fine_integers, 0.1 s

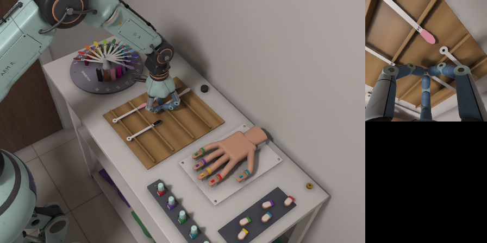R 530 1 830, 1 0 -100, 98 22 1, 10, tips 0 -12 133, 11 6 133, -12 6 133. Base. Camera 78 -766 1829, 37 52 -77, 82 -57 0
52975,111,82961,19570,24481,120,968,0,-1226,13279,1114,650,13285,-1172,644,13296,0,0,0

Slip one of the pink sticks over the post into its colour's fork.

52915,317,84461,19381,24684,-145,0,0,-905,13037,642,418,12937,-721,450,12968,-9,-18,0
